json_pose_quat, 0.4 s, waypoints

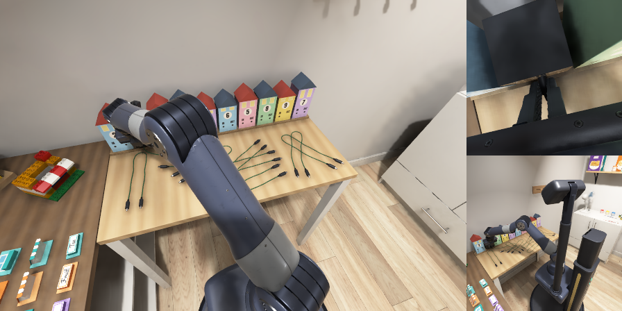R 659 305 49, 43 1 -90, 0 -100 -1, 11. Base. Head -16 48. Camera 16 132 600, 64 -19 -74, -28 -96 0
{"arm": {"position": [0.659, 0.305, 0.049], "rotation": [0.003, -0.975, 0.001, -0.220], "gripper": 0.011}, "base": [0.000, 0.000, 0.000], "head": [-0.286, 0.833]}

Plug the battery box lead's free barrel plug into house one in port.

{"arm": {"position": [0.658, 0.305, 0.050], "rotation": [0.005, -0.975, 0.002, -0.223], "gripper": 0.024}}
